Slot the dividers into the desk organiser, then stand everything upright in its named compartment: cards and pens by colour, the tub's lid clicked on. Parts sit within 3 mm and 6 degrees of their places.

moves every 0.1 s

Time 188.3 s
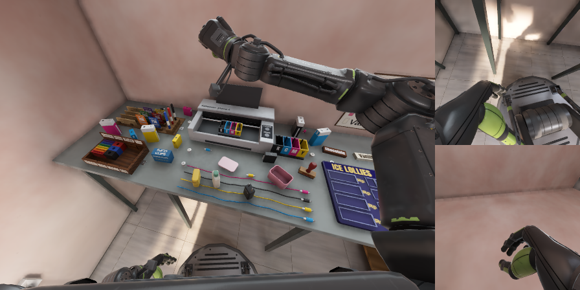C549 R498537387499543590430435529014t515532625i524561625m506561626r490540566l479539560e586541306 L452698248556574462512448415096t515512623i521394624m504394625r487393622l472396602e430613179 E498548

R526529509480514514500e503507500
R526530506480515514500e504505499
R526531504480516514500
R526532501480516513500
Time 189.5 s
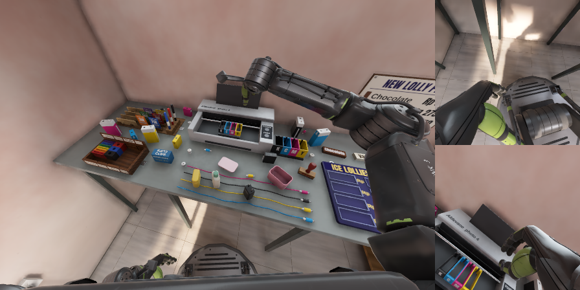C549 R531582379504597524518476595014t515532625i524561625m506561626r490540566l479539560e590553305 L452698248556574462512448415096t515512623i521394624m504394625r487393622l472396602e430613180 E498548

R522525479484520505500e504504499
R518520481487517504500e503501499
R513514485490513503500e502499500
R509509489492509501500e500501500
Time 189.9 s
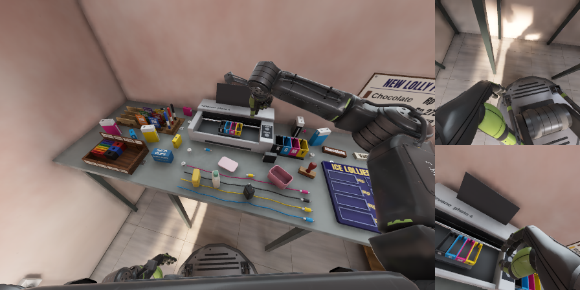C549 R539591370500600504543496590014t515532625i524561625m506561626r490540566l479539560e592554304 L452698248556574462512448415096t515512623i521394624m504394625r487393622l472396602e430613179 E498548

R505504494496505500500
hold
hold
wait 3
R499498500
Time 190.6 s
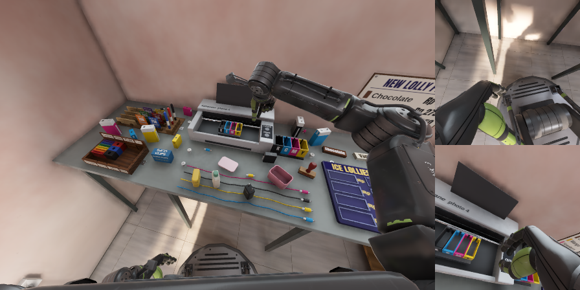C549 R541592369500600500547500588014t515532625i524561625m506561626r490540566l479539560e592554304 L452698248556574462512448415096t515512623i521394624m504394625r487393622l472396602e430613179 E498548

hold
R500499499
hold
hold
hold
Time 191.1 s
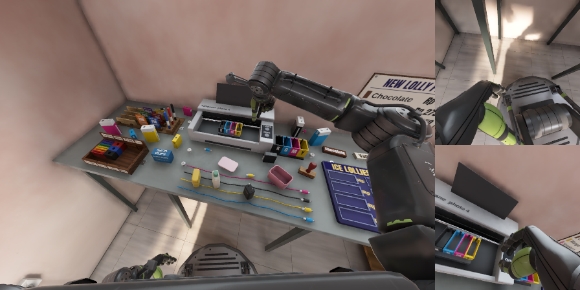C549 R540592369500600500547499588014t515532625i524561625m506561626r490540566l479539560e592554304 L452698248556574462512448415096t515512623i521394624m504394625r487393622l472396602e430613179 E498548

B502504502
R500499500 B506512504
B510522507
B513531510
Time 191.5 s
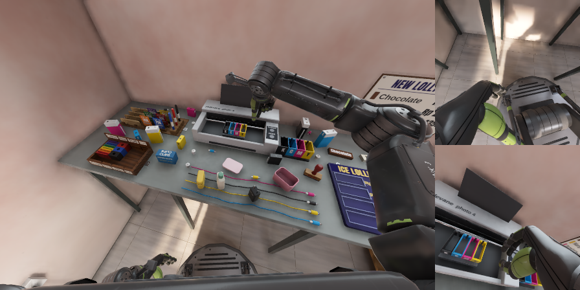C549 R540592369500600500547500588014t515532625i524561625m506561626r490540566l479539560e592554304 L451698249556574463512448415096t515512623i521394624m504394625r487393622l472396602e430613179 E498548

B517538514
B520545516
B523551517
B525556519
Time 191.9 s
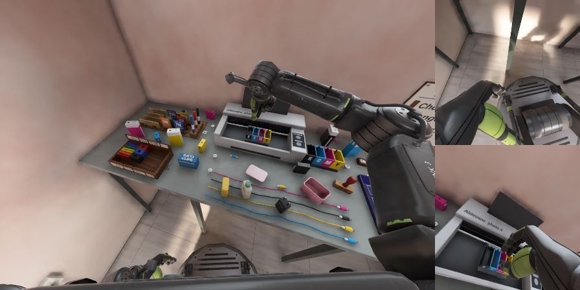C549 R540592369500600500547499588014t515532625i524561625m506561626r490540566l479539560e594554302 L452698249556574463512448415096t515512623i521394624m504394625r487393622l472396602e432613179 E498548

B526560521
B527563522
B527564522
B528564522
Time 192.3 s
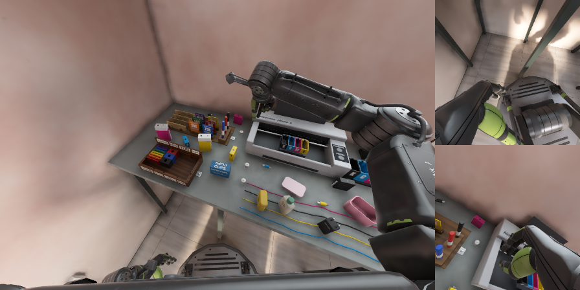C549 R540592369500600500547500588014t515532625i524561625m506561626r490540566l479539560e596554302 L452698248556574462512448415096t515512623i521394624m504394625r487393622l472396602e433613178 E498548

B527562522
B526559521
B525556519
B523551517
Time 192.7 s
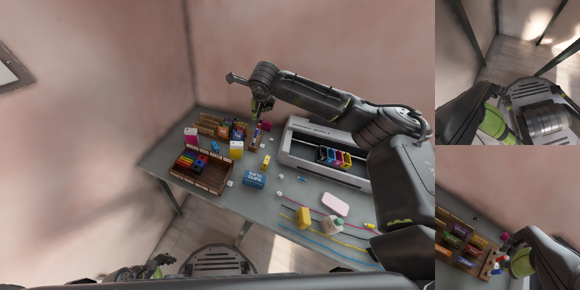C549 R541592369501600500547500588014t515532625i524561625m506561626r490540566l479539560e592554304 L452698248556574462512448415096t515512623i521394624m504394625r487393622l472396602e430613179 E498548

B520545515
B516538513
B513530511
B510521508
